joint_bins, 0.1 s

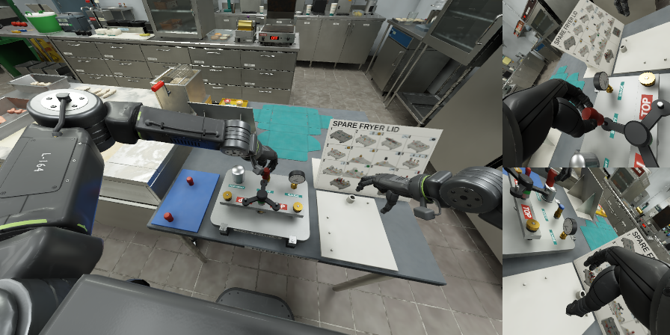R joints 96 85 -106 123 82 -44 5, 442 -292 1001, 0 0 -100, 82 58 0, 70, tips 13 -2 105, 20 80 106, 5 81 105, -8 33 56, -18 33 50. L joints 98 37 -108 115 62 -48 49, 487 28 1008, 0 0 -100, -74 67 0, 18, tips 12 -25 104, 20 -56 105, 4 -56 105, -8 -36 47, -18 -35 43. Torso joints 768. Base. Camera 131 12 1435, 64 12 -76, 18 -98 0

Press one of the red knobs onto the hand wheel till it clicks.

128 128 128 128 128 128 128 221 128 128 128 128 128 128 128 128 128 128 128 128 128 128 128 128 128 128 128 128 128 128 9 128 128 128 128 128 128 128 128 128 128 128 128 128 128 128 128 128 128 128
